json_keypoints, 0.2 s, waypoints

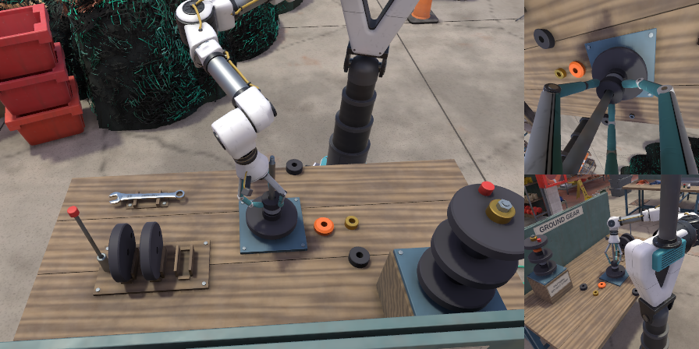R 567 -177 126, -20 24 -95, -35 -92 -16, 50, tips 0 -33 199, 24 14 198, -29 16 199. Base. Camera 1241 9 971, -65 -20 -73, -28 96 -1
{"arm": {"points": [592.0, -205.5, 240.0, 579.8, -144.9, 131.5, 555.1, -209.0, 120.7], "thumb": [0.0, -32.6, 199.1], "index": [24.1, 14.4, 198.5], "middle": [-28.5, 16.4, 199.4]}, "base": [0.0, 0.0, 0.000]}

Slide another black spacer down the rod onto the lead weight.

{"arm": {"points": [591.4, -205.2, 241.4, 576.7, -151.0, 131.8, 557.1, -202.1, 123.2], "thumb": [0.0, -28.5, 198.1], "index": [18.7, 11.4, 197.5], "middle": [-22.5, 12.9, 198.4]}, "base": [-0.1, 0.0, 0.000]}
